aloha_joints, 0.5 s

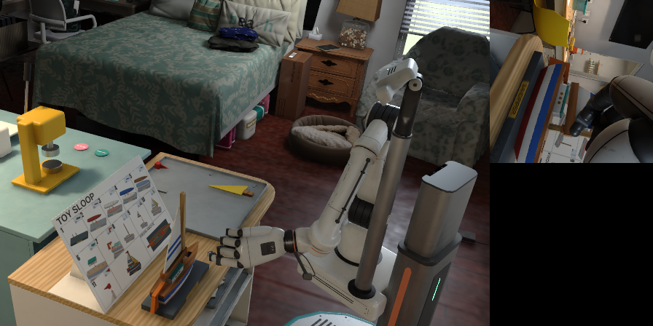R joints -101 3 129 -117 68 43, 211 527 128, 91 5 -41, 0 99 12, 50, tips 22 15 177, 22 112 176, 9 62 105, -14 57 94, -30 56 85. Torso joints 405. Base. Camera -617 1375 1070, 59 -65 -48, -70 -71 9
[-1.762, 0.044, 2.257, -2.050, 1.184, 0.745, 0.37, 0.022, 0.015, 0.177, 0.022, 0.112, 0.176, 0.009, 0.062, 0.105, -0.014, 0.057, 0.094, -0.030, 0.056, 0.085, 0.405, 0.000, 0.000, 0.000]

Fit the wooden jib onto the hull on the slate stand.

[-1.828, 0.100, 2.221, -1.913, 1.593, 0.678, 0.20, 0.022, 0.029, 0.159, 0.024, 0.098, 0.157, 0.009, 0.061, 0.105, -0.014, 0.057, 0.094, -0.030, 0.056, 0.085, 0.405, 0.000, 0.000, 0.000]
